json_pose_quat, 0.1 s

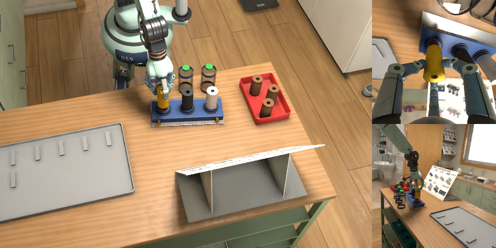R 407 197 139, 25 11 -96, 8 99 13, 35, tips 0 -25 146, 22 13 146, -22 13 145. Base. Camera 1308 360 1276, -56 -5 -83, -10 99 1
{"arm": {"position": [0.407, 0.197, 0.139], "rotation": [0.123, 0.048, 0.989, 0.062], "gripper": 0.035, "thumb": [0.000, -0.025, 0.146], "index": [0.022, 0.013, 0.146], "middle": [-0.022, 0.013, 0.145]}, "base": [0.000, 0.000, 0.000]}

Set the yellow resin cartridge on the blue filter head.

{"arm": {"position": [0.406, 0.196, 0.134], "gripper": 0.020, "thumb": [0.000, -0.003, 0.135], "index": [-0.004, -0.004, 0.130], "middle": [0.004, -0.001, 0.131]}}
